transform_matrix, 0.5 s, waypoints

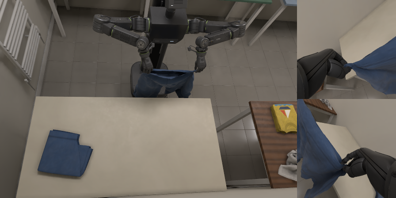R 423 -167 286, 0 0 -100, 92 38 0, 0, tips 13 42 101, 25 46 105, 3 48 105, -11 42 102, -24 43 92. L 422 174 286, 0 -1 -100, -99 -14 0, 0, tips 16 -41 101, 14 -53 106, 4 -42 103, -10 -42 102, -23 -44 92. Base. Camera 1142 -364 1445, -39 14 -91, 8 99 12
right matrix: -0.381 0.925 0.004 0.423 0.925 0.381 0.000 -0.167 -0.001 0.004 -1.000 0.286; gripper: 0.000; thumb: 0.013 0.042 0.101; index: 0.025 0.046 0.105; middle: 0.003 0.048 0.105; ring: -0.011 0.042 0.102; little: -0.024 0.043 0.092
left matrix: 0.144 -0.990 0.001 0.422 -0.990 -0.144 -0.005 0.174 0.005 0.000 -1.000 0.286; gripper: 0.000; thumb: 0.016 -0.041 0.101; index: 0.014 -0.053 0.106; middle: 0.004 -0.042 0.103; ring: -0.010 -0.042 0.102; little: -0.023 -0.044 0.092
base: 0.000 0.000 0.000

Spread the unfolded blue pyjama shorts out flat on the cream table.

right matrix: -0.380 0.925 0.004 0.423 0.925 0.380 0.000 -0.167 -0.002 0.004 -1.000 0.273; thumb: 0.017 0.063 0.087; index: 0.016 0.031 0.098; middle: 0.004 0.039 0.101; ring: -0.011 0.041 0.102; little: -0.023 0.043 0.092
left matrix: 0.144 -0.990 0.002 0.422 -0.990 -0.144 -0.005 0.174 0.005 -0.001 -1.000 0.273; thumb: 0.017 -0.062 0.089; index: 0.017 -0.031 0.097; middle: 0.004 -0.037 0.101; ring: -0.010 -0.043 0.102; little: -0.023 -0.045 0.092
